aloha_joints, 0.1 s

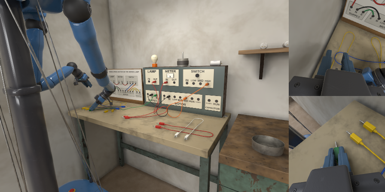R joints -36 34 34 45 -88 -119, 356 181 19, -61 42 -67, 57 82 0, 12. L joints 12 -21 136 -1 -72 2, 432 294 189, 66 16 -73, 23 -97 0, 26. Torso joints 742. Base. Camera -368 -896 373, 78 59 -22, 59 -80 -5
[0.206, -0.366, 2.369, -0.022, -1.258, 0.028, 0.28, -0.632, 0.587, 0.591, 0.780, -1.540, -2.077, 0.12, 0.742, 0.000, 0.000, 0.000]

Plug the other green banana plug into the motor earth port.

[0.205, -0.367, 2.371, -0.023, -1.258, 0.029, 0.28, -0.629, 0.537, 0.732, 0.782, -1.601, -2.009, 0.00, 0.742, 0.000, 0.000, 0.000]
